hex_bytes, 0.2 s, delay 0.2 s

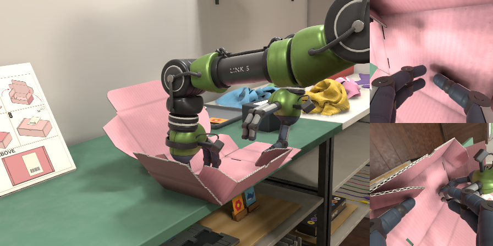R 149 295 893, -63 62 -47, -56 -78 -27, 50, tips 0 -34 145, 12 33 147, -12 33 147. L 26 348 861, 32 83 46, -57 55 -60, 10, tips 0 11 143, 12 -16 146, -12 -16 146. Base. Camera 1189, -1 26 97, 100 6 0

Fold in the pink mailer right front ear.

7397B86D680B7C87979BD80080580C800800800800800800800800800800800800B74800822808800800800800800800800800800
